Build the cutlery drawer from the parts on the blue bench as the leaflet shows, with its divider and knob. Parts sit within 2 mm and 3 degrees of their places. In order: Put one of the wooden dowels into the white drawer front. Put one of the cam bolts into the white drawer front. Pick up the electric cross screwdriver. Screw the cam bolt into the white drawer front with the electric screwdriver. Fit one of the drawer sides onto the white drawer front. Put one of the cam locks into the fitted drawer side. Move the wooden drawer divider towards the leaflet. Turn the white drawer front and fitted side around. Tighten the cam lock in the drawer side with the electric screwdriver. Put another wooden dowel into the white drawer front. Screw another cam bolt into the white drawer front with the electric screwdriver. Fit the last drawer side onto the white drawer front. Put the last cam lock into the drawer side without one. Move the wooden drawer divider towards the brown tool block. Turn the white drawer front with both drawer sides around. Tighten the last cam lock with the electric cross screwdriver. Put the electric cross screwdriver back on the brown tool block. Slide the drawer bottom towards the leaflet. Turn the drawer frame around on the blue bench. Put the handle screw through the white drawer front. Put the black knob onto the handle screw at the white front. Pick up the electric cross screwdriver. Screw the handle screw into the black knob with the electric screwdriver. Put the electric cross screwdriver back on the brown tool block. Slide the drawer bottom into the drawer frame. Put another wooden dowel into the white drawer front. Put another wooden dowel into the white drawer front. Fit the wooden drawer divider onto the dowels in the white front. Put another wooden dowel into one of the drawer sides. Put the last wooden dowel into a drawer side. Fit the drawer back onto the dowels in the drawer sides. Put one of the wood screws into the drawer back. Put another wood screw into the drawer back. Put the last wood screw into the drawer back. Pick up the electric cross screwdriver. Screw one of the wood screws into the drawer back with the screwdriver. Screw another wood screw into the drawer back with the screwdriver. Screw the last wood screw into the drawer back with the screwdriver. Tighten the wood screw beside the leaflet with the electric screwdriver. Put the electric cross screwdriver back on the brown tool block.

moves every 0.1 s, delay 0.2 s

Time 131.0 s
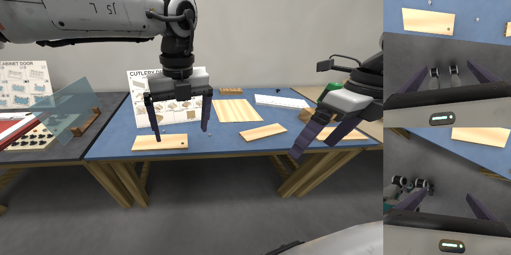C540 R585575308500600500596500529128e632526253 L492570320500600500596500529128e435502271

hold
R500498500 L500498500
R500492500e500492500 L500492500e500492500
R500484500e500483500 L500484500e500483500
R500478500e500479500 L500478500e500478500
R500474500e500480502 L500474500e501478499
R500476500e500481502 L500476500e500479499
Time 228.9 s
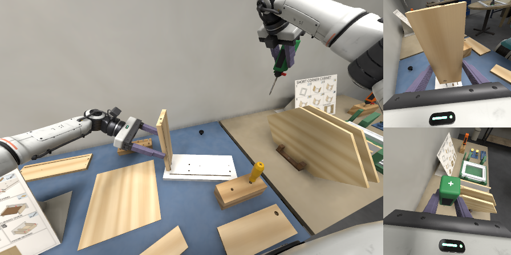C540 R596537392563570532545501411041e586517308 L474602338588547496496500400095e399552269

hold
hold
hold
L500507500
L500514499
L500513499
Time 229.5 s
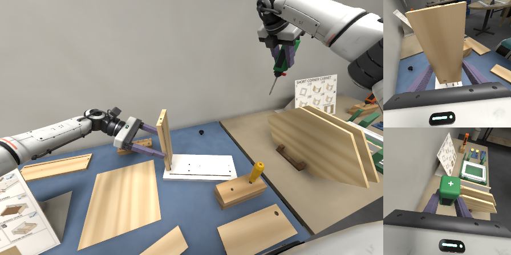C540 R596537392563570532545501411041e586517308 L474603338588547496496500400095e399553269

L499509500
L499507500
L500506499
L500503500
L500501500
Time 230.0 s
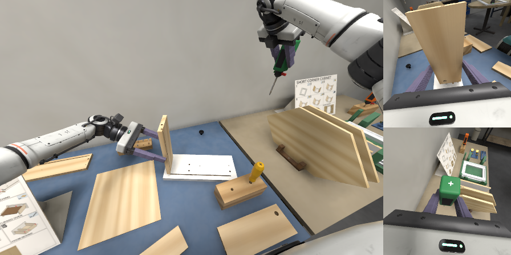C540 R596537392563570532545501411041e586517308 L474609338588547496496500400095e401556269

hold
hold
L500504499
L500509499
L500512500
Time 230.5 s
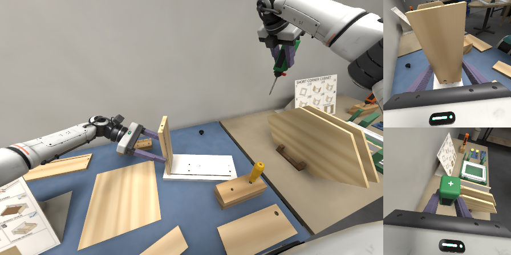C540 R596537392563570532545501411041e586517308 L474610338588547496496500400095e401556270

L501515500
L500518499
L500520499
L500523499
L500525499
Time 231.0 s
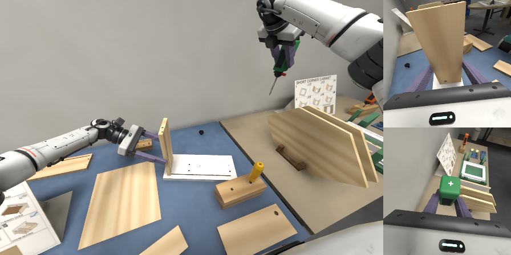C540 R596537392563570533545501411041e586517308 L474613339589545496496500400095e403559271

L500524499
hold
hold
L500516499
L500512499
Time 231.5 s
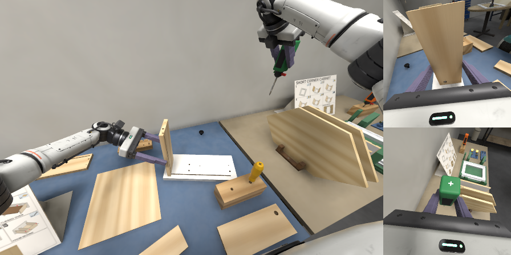C540 R596537392563570533545501411041e586517308 L474614339590543496496500400095e404561271

L499507499
L500504499500500504519
L500503499
L500503499500500503500
hold
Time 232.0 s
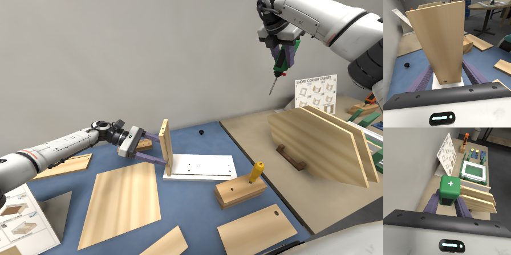C540 R596537392563570532545500411041e586517308 L474613338589545496496500400095e403560270

hold
hold
L498499500
L491492501
L484484502501500501460
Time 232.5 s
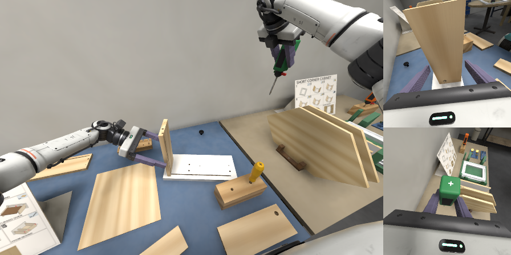C540 R596537392563570532545501411041e586517308 L474614338588547496496500400114e402559270

L483479505505502503460
L486478508509504506460
L492479512512505508500
L496481514514506509460
L498482515514507509460
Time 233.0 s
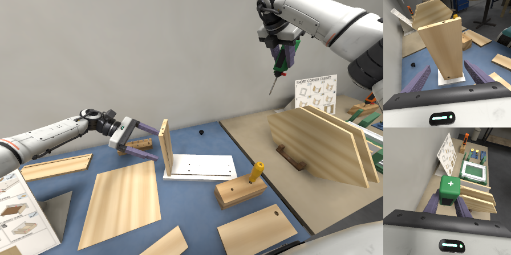C540 R596537392563570532545501411041e586517308 L467603342584554498490512401088e400551270

L498483515514507510460
L498483515513507510460
L497482515513508510460
L498482514513509510460
L498482514513509510466
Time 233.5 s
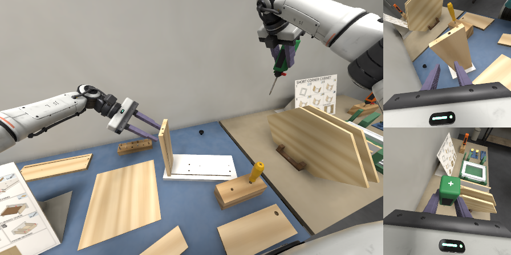C540 R596537392563570532545501411041e586517308 L465594350573568503473534410034e406541274

L497482515512508511500
L497482515512509511500
L497482514511510511500
L497482514511510511500
L497482515510510511500
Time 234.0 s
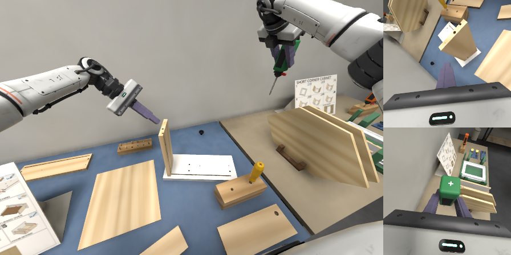C540 R596537392563570532545501411041e586517308 L464584358559580508450545426000e416532278

L497483514510510511500
L500485509510511512500
L501487504509511512500
L503490499508511512500
L504494494507511512500
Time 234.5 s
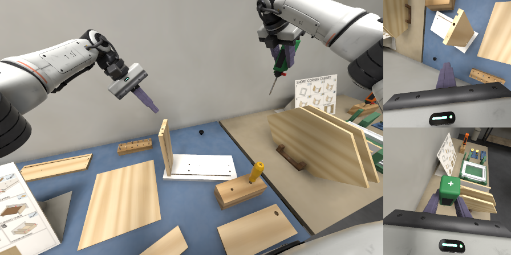C540 R596537392563570532545501411041e586517308 L463575364543589514427544448000e431526280

L506497488507512512500
L509499482506512511500e482474487
L509500479506512512500e486475487
L509500479505512512500e492479489
L510500479504513512500
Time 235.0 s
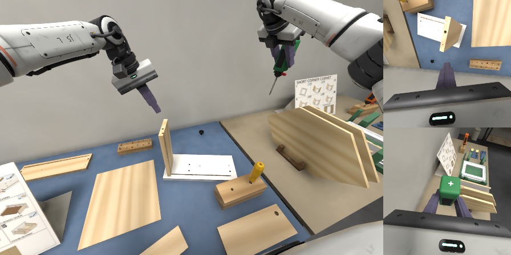C540 R596537392563570532545500411041e586517308 L467573357525595519409529472000e422514274

L510500480504513512500
L510501479504513513500
L510501480503512513500
L508503483502510510500
L506507487501508508500
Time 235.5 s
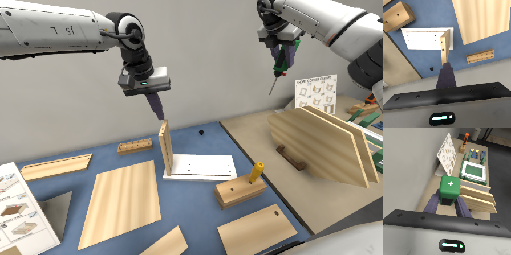C540 R596537392563570532545500411041e586517308 L473574346507597523400508497000e423504270

L503509492500505505500
L501509496
L499509498499500500500
L499512497498500500500
L499516497497500500500
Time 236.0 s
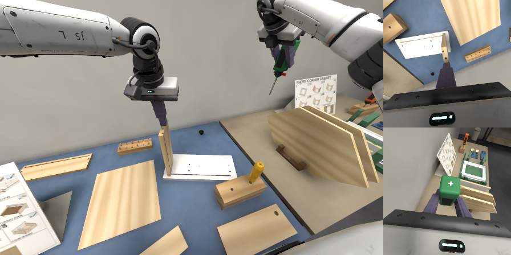C540 R596537392563570533545501411041e586517308 L474576342501597524400500504000e425503269

L499518497
L499519497
hold
hold
L498528495496500501500
L498535494495500501500
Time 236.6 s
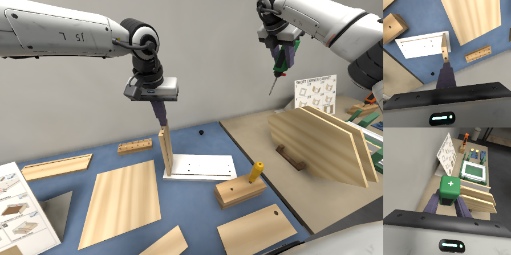C540 R596537392563570533545501411041e586517308 L474576342501597524400500504000e424503270

L499526495496501501500
L499516497497501500500
L500509499498500500500
L500504499499500500500
L500503499
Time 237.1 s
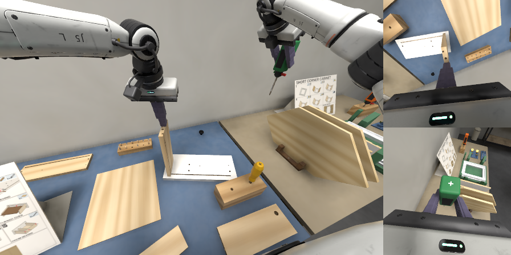C540 R596537392563570532545501411041e586517308 L474577342501597524400500504000e424503269

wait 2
L500501500500500500500
L500498500500500500530
L498489499
L493482496499500500500
L479491488496501502500
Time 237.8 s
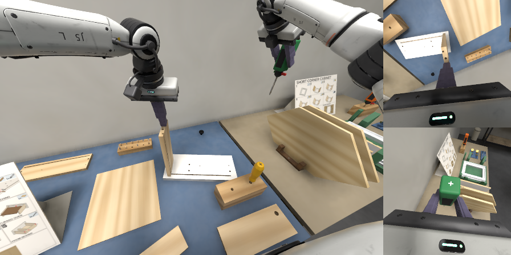C540 R596537392563570532545501411041e586517308 L474576342501597524400500505000e424502269

L465505480492503503500
L456513476491504504500e475501491
L453515474490504505500e475501489
L454515472490504505500
L454516472489504504500
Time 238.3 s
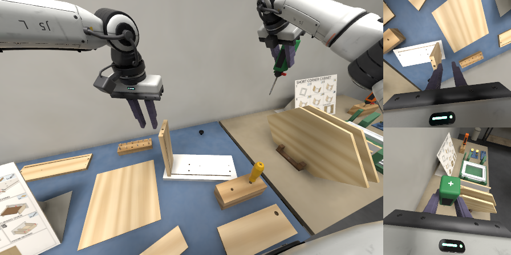C540 R596537392563570532545500411041e586517307 L458576333496599513401495510030e413501264

L454516472489504504500
L456516471489504504500
L460518467489504504500
L465521463489504504500e482505489
L473524459489504504500e485504489
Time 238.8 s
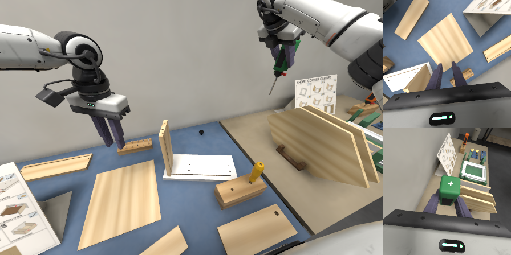C540 R596537392563570532545501411041e586517308 L433584318489599494402491519030e399505258

L478525456489504504500e485506490
L481526455489504503500e485507491
L482526454489504503500e482515492
L483526454489504503500e481520492
L483526455489504502500e483519492
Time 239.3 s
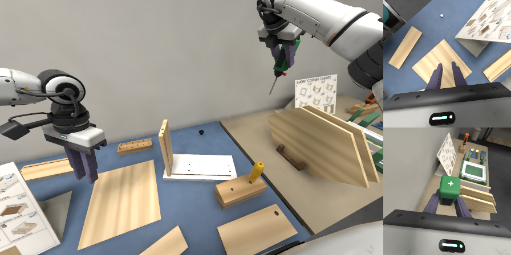C540 R596537392563570532545501411041e586517308 L419598294481595475405489529030e390510252

L483525455489504502500e482523491
L483525455489503502500e483524491
L483525454489503502500e486521491
L483525454489503502500e485524489
L483526455489503502500e486525489
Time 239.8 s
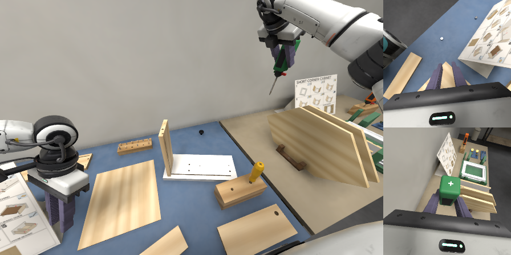C540 R596537392563570532545501411041e586517308 L409612269475587458408492538030e380522247

L483526456489504501500e489523490
L483525455488504501500e489527489
L484523457489503501500e490526488
L487519465491502501500e494519492
L491514474494502501500e495515492
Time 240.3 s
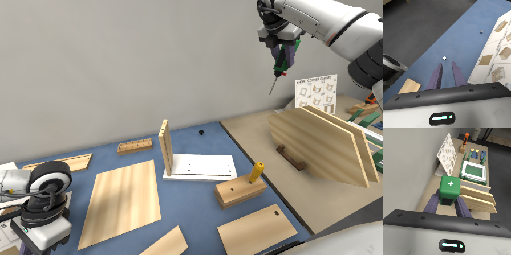C540 R596537392563570532545501411041e586517308 L400626244469576442411498545030e373536240

L495507487497501501500e497509495
L498502496
hold
hold
hold
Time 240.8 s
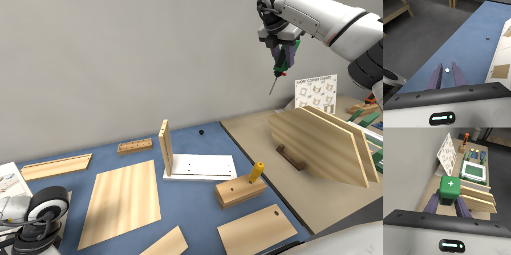C540 R596537392563570532545501411041e586517308 L396631235467570437412500547030e372540238

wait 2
L500510497
L500519494e499514500
Re500501500 L500521494501500500500e498519496
L500518495e499514497
L500514497e500510499
